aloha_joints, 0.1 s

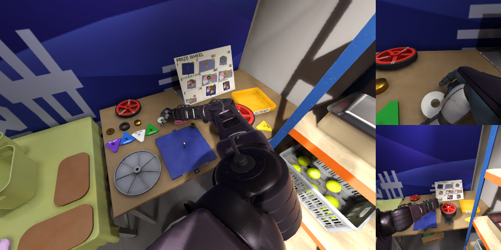R joints 51 53 -88 54 21 0 122, 600 -378 18, 42 51 -75, 77 -64 0, 50, tips 12 -3 104, 12 82 105, 6 36 62, -8 34 55, -18 33 50. Torso joints 701. Base. Head -48 50. Camera 103 -61 638, 43 -48 -77, -74 -67 0
[0.897, 0.918, -1.529, 0.945, 0.368, -0.003, 2.137, 0.62, 0.012, -0.003, 0.104, 0.012, 0.082, 0.105, 0.006, 0.036, 0.062, -0.008, 0.034, 0.055, -0.018, 0.033, 0.050, 0.701, 0.000, 0.000, 0.000, -0.839, 0.871]

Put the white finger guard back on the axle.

[0.872, 0.889, -1.506, 0.892, 0.363, 0.022, 2.126, 0.62, 0.012, -0.003, 0.104, 0.012, 0.082, 0.105, 0.006, 0.037, 0.061, -0.008, 0.034, 0.055, -0.018, 0.033, 0.050, 0.701, 0.000, 0.000, 0.000, -0.838, 0.871]
